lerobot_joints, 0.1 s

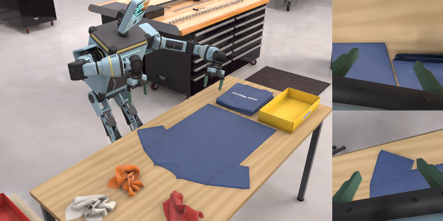R joints 135 49 -99 107 -76 92 -122, 477 -239 218, -1 0 -100, 0 100 0, 110. L joints 91 51 -58 76 96 -81 -5, 599 324 101, 13 -47 -87, 44 82 -37, 110. Torso joints 417. Base. Camera 1781 -1385 1138, -59 63 -51, 74 68 -2
{"right_j1.pos": 135.2, "right_j2.pos": 48.7, "right_j3.pos": -98.8, "right_j4.pos": 107.0, "right_j5.pos": -75.6, "right_j6.pos": 92.4, "right_j7.pos": -122.2, "right_grip.pos": 100, "left_j1.pos": 90.9, "left_j2.pos": 51.3, "left_j3.pos": -58.0, "left_j4.pos": 76.1, "left_j5.pos": 96.0, "left_j6.pos": -81.2, "left_j7.pos": -5.4, "left_grip.pos": 100, "t1.pos": 417.3, "forward.pos": 0.0, "left.pos": 0.0, "turn_left.pos": 0.0}

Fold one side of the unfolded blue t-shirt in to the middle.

{"right_j1.pos": 135.0, "right_j2.pos": 48.7, "right_j3.pos": -98.8, "right_j4.pos": 107.1, "right_j5.pos": -75.6, "right_j6.pos": 92.3, "right_j7.pos": -122.2, "right_grip.pos": 100, "left_j1.pos": 97.2, "left_j2.pos": 45.4, "left_j3.pos": -65.8, "left_j4.pos": 73.2, "left_j5.pos": 93.8, "left_j6.pos": -84.1, "left_j7.pos": -6.5, "left_grip.pos": 100, "t1.pos": 418.6, "forward.pos": 0.0, "left.pos": 0.1, "turn_left.pos": 0.0}
